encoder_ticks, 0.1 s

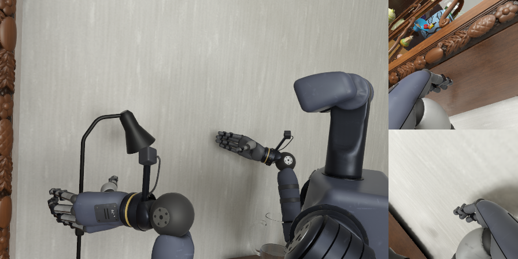R joints 10 33 60 124 -90 68 -126, 403 -433 1286, 61 79 6, 74 -59 33, 96, tips 15 -12 123, 21 106 124, 4 106 125, -13 107 122, -28 104 102. L joints 30 14 1 142 16 -86 111, 530 200 1241, 73 -68 4, -67 -71 22, 96, tips 15 12 123, 21 -106 124, 4 -106 125, -13 -107 122, -28 -104 102. Torso joints 710. Camera 99 775 1440, 34 -94 -10, -93 -35 8
2166,2421,2735,3463,1027,2823,609,96,15,-12,123,21,106,124,4,106,125,-13,107,122,-28,104,102,2391,2210,2065,3660,2229,1070,3307,96,15,12,123,21,-106,124,4,-106,125,-13,-107,122,-28,-104,102,710

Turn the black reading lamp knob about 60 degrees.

2165,2415,2735,3462,1028,2825,603,96,15,-12,123,21,106,124,4,106,125,-13,107,122,-28,104,102,2383,2209,2064,3661,2227,1076,3306,96,15,12,123,21,-106,124,4,-106,125,-13,-107,122,-28,-104,102,736
